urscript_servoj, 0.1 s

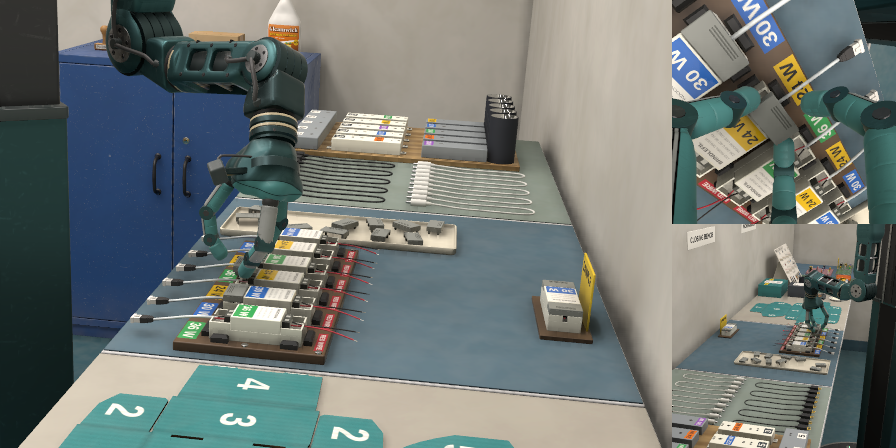R joints 72 -7 103 -25 -72 -157, 103 -280 63, -21 16 -97, 14 98 13, 40, tips 0 -30 152, 21 12 150, -28 16 152. Torso joints 828. Base. Camera -401 -1351 462, 49 82 -28, 86 -50 5
servoj([1.2551, -0.1150, 1.8027, -0.4277, -1.2562, -2.7392])
rq_move(186)
set_thumb([0.000, -0.030, 0.152])
set_index([0.021, 0.012, 0.150])
set_middle([-0.028, 0.016, 0.152])
set_torso([0.828])
set_base([0.000, 0.000, 0.0000])

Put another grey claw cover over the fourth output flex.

servoj([1.2544, -0.1102, 1.7781, -0.4385, -1.2382, -2.7094])
rq_move(211)
set_thumb([0.000, -0.025, 0.151])
set_index([0.020, 0.012, 0.150])
set_middle([-0.022, 0.013, 0.150])
set_base([0.000, 0.000, -0.0001])
